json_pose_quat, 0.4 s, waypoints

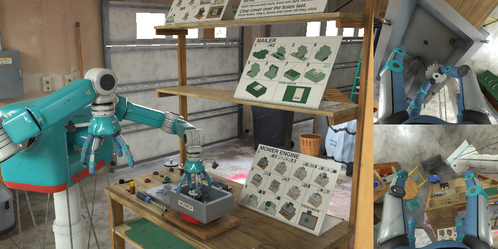R 388 -326 443, 0 1 -100, 0 100 1, 126, tips 0 -73 123, 72 0 123, 0 72 123, -72 0 123. L 461 218 164, 0 0 -100, 74 -68 0, 32, tips 0 23 123, 75 0 122, 0 -22 122, -75 0 121. Base. Camera 906 -1187 751, -31 93 -21, 95 32 -2
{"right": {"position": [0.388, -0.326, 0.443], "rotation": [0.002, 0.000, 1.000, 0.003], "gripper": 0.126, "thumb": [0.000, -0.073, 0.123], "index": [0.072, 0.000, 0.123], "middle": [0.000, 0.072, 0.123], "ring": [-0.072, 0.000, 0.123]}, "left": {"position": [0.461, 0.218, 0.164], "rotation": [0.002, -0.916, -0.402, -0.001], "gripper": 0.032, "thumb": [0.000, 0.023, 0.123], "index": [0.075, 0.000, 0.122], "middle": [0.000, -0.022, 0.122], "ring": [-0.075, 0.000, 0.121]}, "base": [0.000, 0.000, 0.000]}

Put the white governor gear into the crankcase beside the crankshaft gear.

{"right": {"position": [0.388, -0.325, 0.444], "rotation": [0.000, 0.001, 1.000, 0.000]}, "left": {"position": [0.461, 0.219, 0.161], "rotation": [0.001, -0.916, -0.402, -0.001], "gripper": 0.017, "thumb": [0.000, 0.015, 0.119], "middle": [0.000, -0.010, 0.118]}, "base": [0.000, 0.000, -0.001]}
